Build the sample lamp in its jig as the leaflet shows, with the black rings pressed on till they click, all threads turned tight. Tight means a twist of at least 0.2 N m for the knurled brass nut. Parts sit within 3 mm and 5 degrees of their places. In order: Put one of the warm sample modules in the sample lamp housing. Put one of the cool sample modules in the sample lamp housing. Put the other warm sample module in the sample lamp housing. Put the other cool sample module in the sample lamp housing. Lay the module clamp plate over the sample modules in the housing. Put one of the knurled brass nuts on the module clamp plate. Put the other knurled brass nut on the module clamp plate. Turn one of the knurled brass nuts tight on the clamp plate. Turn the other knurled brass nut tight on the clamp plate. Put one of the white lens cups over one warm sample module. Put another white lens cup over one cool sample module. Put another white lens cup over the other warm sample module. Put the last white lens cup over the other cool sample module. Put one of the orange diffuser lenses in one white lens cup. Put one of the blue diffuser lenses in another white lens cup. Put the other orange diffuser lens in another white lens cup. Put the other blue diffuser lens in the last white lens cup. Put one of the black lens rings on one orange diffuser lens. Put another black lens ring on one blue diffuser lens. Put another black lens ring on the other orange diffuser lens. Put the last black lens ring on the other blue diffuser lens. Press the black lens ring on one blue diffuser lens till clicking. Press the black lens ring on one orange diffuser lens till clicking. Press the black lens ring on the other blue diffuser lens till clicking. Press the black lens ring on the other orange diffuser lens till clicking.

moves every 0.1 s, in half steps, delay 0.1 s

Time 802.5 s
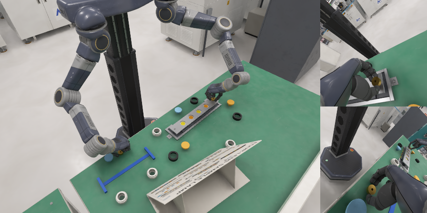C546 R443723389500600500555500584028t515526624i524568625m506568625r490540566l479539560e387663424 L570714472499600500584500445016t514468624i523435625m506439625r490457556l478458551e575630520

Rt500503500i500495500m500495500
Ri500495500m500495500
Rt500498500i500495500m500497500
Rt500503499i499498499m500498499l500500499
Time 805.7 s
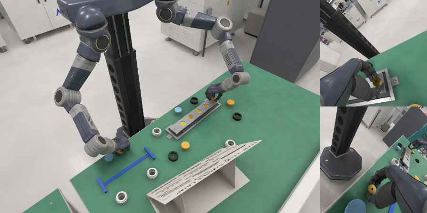C546 R443723389500600500555500584018t515529624i524562625m506562625r490543556l478542551e387663424 L570714472499600500584501445024t516472625i523431625m506436625r490457556l478458551e575630519

Lt499504499i500499500r501503504l501502506
Lr500501506l500500504
Lt499500500l500500502
L500498502r500500504l500500502
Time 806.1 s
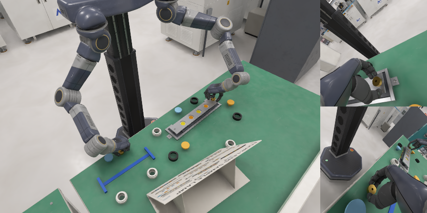C546 R443723389500600500555500584018t514529624i524562625m506562625r490543556l478542551e387663424 L569714472499600500584501445034t515478624i523428625m506429625r490460562l478460556e575630519

Re512514508
Re522522515 Lr500500502
R500492502e520518511 L500496504t500502500i501498500m500498500l501500501
R498474502e506506504 L506488508500500498500
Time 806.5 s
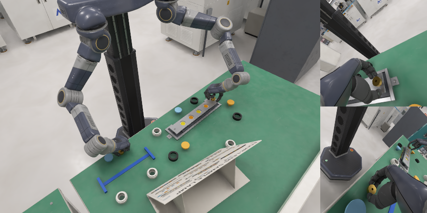C546 R443723389500600500555500584018t514529624i524562625m506562625r490543556l478542551e390666427 L570714472499600500584501445034t515478625i523428625m507429625r490460565l478460558e575629520

R502454506 L508474510m500498500
R512440514 L504462506l500501501
R527442527 L498460502
R549462549 L492466500
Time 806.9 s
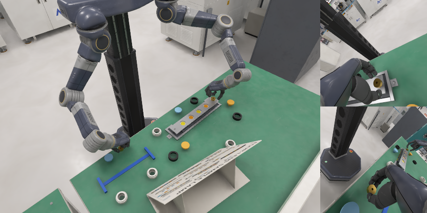C546 R445712391500600500555500584018t514529624i524562625m506562625r490543556l478542551e389666427 L571708473500600500584500445038t515480625i524426625m507427625r490460566l479461559e576626522

R570482566500502500500 L490478500
R578494572500512500500e533534533 L494490502
R576498572500524500500e537538549
R576500572500532498500e538538559
